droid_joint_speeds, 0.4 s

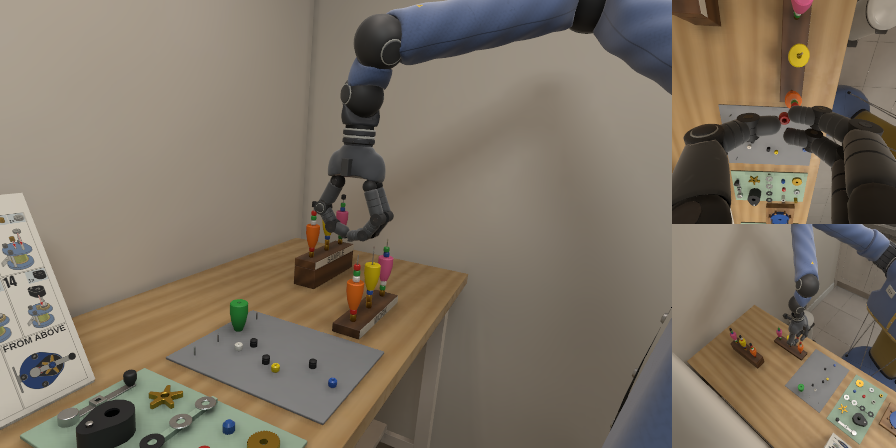R joints 125 21 -116 109 -68 27 -33, 698 -24 184, -1 1 -100, -88 -48 0, 5, tips 0 -16 158, 15 14 160, -15 10 160. Torso joints 627. Base. Camera 44 453 393, 81 -55 -22, -54 -84 7

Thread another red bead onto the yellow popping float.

[0.06, 0.20, -0.15, 0.00, -0.01, 0.00, -0.25, 0.97, 0.000, 0.000, 0.000, 0.000, -0.003, -0.002, 0.000, 0.000, 0.000, -0.002, 0.000, 0.000, 0.000]
